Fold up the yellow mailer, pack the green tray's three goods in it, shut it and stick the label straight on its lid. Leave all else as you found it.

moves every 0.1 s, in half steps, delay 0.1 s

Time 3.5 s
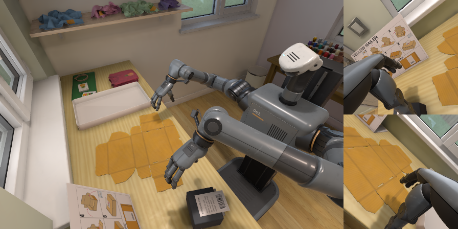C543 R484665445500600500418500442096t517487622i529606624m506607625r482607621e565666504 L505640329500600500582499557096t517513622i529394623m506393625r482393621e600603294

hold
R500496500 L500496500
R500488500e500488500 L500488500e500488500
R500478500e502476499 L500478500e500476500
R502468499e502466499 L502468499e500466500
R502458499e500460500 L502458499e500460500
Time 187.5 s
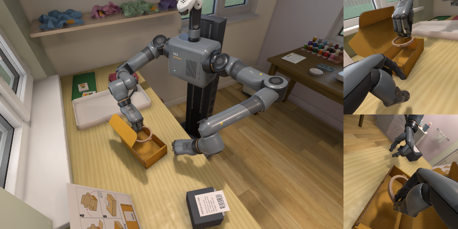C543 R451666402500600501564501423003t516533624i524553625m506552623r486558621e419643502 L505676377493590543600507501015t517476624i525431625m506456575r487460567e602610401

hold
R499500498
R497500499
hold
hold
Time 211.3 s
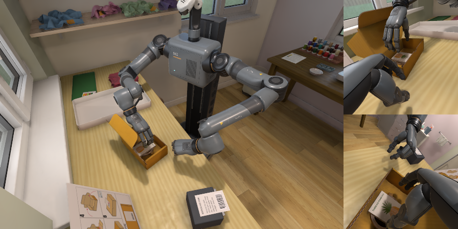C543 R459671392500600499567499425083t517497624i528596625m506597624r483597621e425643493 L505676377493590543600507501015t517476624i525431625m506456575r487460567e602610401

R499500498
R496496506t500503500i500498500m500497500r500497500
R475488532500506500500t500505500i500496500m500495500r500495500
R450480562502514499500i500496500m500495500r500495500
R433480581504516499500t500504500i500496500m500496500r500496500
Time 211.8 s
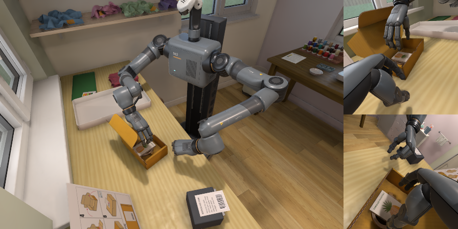C543 R458670393500600499566500425080t517498624i528595625m506595624r483595621e423644496 L505677377493590543600507501015t517476624i525431625m506456575r487460567e602610401

R429482587501516497500t500503500i500499500m500499500
R425490588502514499500t500507500i500497500m500498500
R420498590502514499500t500501500i500499500m500499500
R416500592502514499500t500499500i500499500
R413500590500514500500
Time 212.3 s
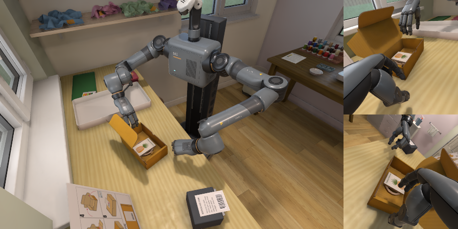C543 R438666417500600500554500416068t517506624i528590625m506590624r484590621e414645520 L505677377493590543600507501015t517476624i525431625m506456575r487460567e602610401

R412500587500512500500
R409502585499510498500e495476593
R407502584499510498500e501476587
R404502581497510499500
R403502579497510499500
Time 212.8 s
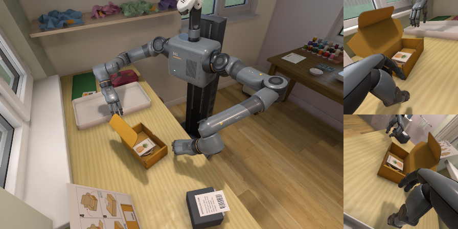C543 R414666440501600498544498410070t517504624i528590625m506590624r484590621e412642546 L505676377493590543600507501015t517476624i525431625m506456575r487460567e602610401

R403502579497508499500
R405502578497508499500
R407504580499510498500
R408504582499510498500
R409506583497510499500
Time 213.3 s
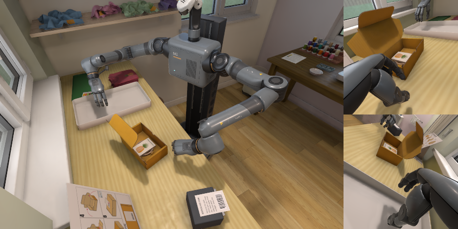C543 R389666461502600495536494407070t517504624i528590625m506590624r484590621e416638562 L505676377493590543600507501015t517476624i525431625m506456575r487460567e602610401

R412508587498508501500
R414508588498508501500
R417510589497508499500
R418512593497508499500
R421514594498508501500e500490506
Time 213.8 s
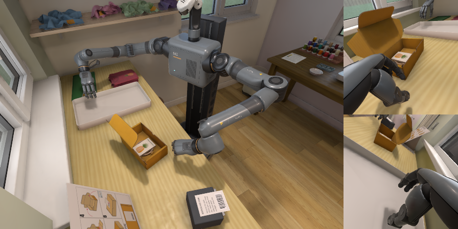C543 R365668484503600491529491405070t517504624i528590625m506590624r484590621e418636568 L505676377493590543600507501015t517476624i525431625m506456575r487460567e602610401

R423514595498508501500e494484500
R424512597498506501500
R430512589498506501500
R456508554
R485504518502502499500
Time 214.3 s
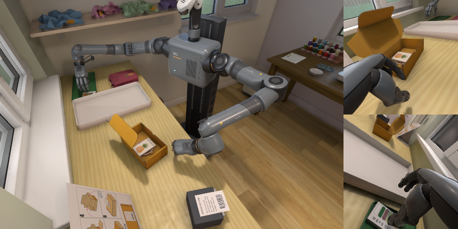C543 R346671507502599488523488404070t517504624i528590625m506590624r484590621e417634566 L505676377493590543600507501015t517476624i525431625m506456575r487460567e602610401

hold
hold
hold
hold
R499526503
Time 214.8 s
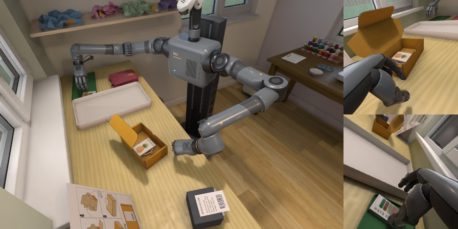C543 R342671512502599488522488403070t517504624i528590625m506590624r484590621e416633565 L505676377493590543600507501015t517476624i525431625m506456575r487460567e602610401

R499552503500502500500
R501562502
R500556500500502500500
R500546500
R500532500
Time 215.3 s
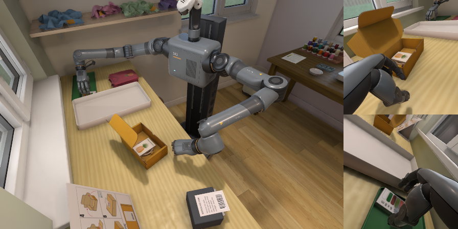C543 R342682512502599488521488403070t517504624i528590625m506590624r484590621e417638564 L505676377493590543600507501015t517476624i525431625m506456575r487460567e602610401

R500516500
hold
R500500500
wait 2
R501504502500502500500
R501506502
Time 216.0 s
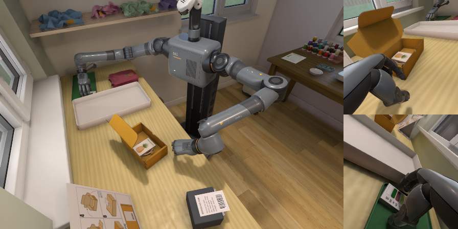C543 R341688512502599488520488403070t517504624i528590625m506590624r484590621e417640563 L505676377493590543600507501015t517476624i525431625m506456575r487460567e602610401

R502506499
R500506500
R500500500
hold
hold
hold
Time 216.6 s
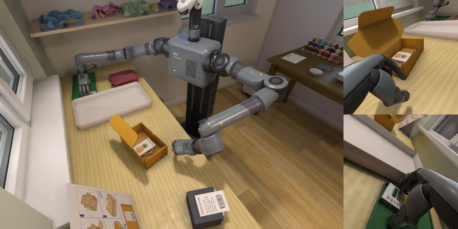C543 R342689512502599488519488403070t517504624i528590625m506590624r484590621e417640563 L505676377493590543600507501015t517476624i525431625m506456575r487460567e602610401

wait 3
R499498503501500502500
R496498508
R491498516
R487500522
R485500522502498499500
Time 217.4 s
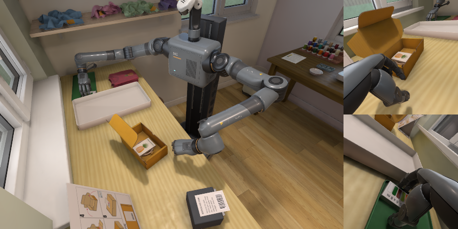C543 R341688514501599488519488403070t517504624i528590625m506590624r484590621e417640563 L505676377493590543600507501015t517476624i525431625m506456575r487460567e602610401

R485500522
R490500514503500501500
hold
R501504497507502502500
R501508496510502503500
